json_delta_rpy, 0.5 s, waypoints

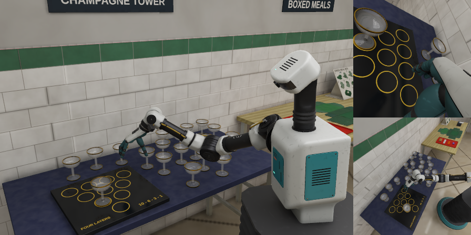R 594 -513 164, 0 0 -100, 100 5 0, 96, tips 15 -12 123, 21 105 125, 4 107 125, -12 107 121, -28 105 102. Base. Camera 482 830 825, -7 -94 -33, -100 7 0

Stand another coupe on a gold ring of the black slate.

{"arm": {"position": {"x": -0.8, "y": -0.1, "z": 0.2}, "thumb": {"thumb_x": 0.0, "thumb_y": -0.6, "thumb_z": -0.5}, "index": {"index_x": 0.0, "index_y": 1.2, "index_z": -0.1}, "middle": {"middle_x": 0.1, "middle_y": 0.4, "middle_z": 0.0}, "ring": {"ring_x": 0.0, "ring_y": 0.2, "ring_z": 0.0}, "little": {"little_x": 0.0, "little_y": 0.2, "little_z": 0.1}}, "base": {"forward": -40.6, "left": -57.0, "turn_left": -17.0}}
